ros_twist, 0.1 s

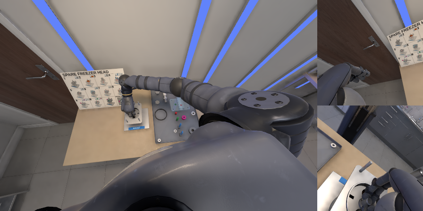R 446 -20 134, 0 4 -100, -91 42 2, 4, tips 15 37 124, 24 56 125, 6 55 125, -10 43 56, -22 42 51. L 415 449 536, 0 0 -100, -100 0 0, 96, tips 15 12 123, 21 -106 124, 4 -106 125, -13 -107 122, -28 -104 102. Base. Head -29 62. Camera 107 -31 792, 41 -22 -89, -48 -88 0

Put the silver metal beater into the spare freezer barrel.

right_twist: {linear: {x: -0.008, y: 0.003, z: -0.031}, angular: {x: 0.00, y: 0.00, z: 0.00}}
right_gripper: {position: 0.000}
right_thumb: {thumb_x: 0.000, thumb_y: 0.000, thumb_z: 0.000}
right_index: {index_x: 0.000, index_y: 0.000, index_z: 0.000}
right_middle: {middle_x: 0.000, middle_y: 0.000, middle_z: 0.000}
right_ring: {ring_x: 0.000, ring_y: 0.000, ring_z: 0.000}
right_little: {little_x: 0.000, little_y: 0.000, little_z: 0.000}
left_twist: {linear: {x: 0.000, y: 0.000, z: 0.000}, angular: {x: 0.00, y: 0.00, z: 0.00}}
left_gripper: {position: 0.096}
left_thumb: {thumb_x: 0.000, thumb_y: 0.000, thumb_z: 0.000}
left_index: {index_x: 0.000, index_y: 0.000, index_z: 0.000}
left_middle: {middle_x: 0.000, middle_y: 0.000, middle_z: 0.000}
left_ring: {ring_x: 0.000, ring_y: 0.000, ring_z: 0.000}
left_little: {little_x: 0.000, little_y: 0.000, little_z: 0.000}
cmd_vel: {linear: {x: 0.000, y: 0.000}, angular: {z: 0.00}}
head: {pan: 0.00, tilt: 0.00}
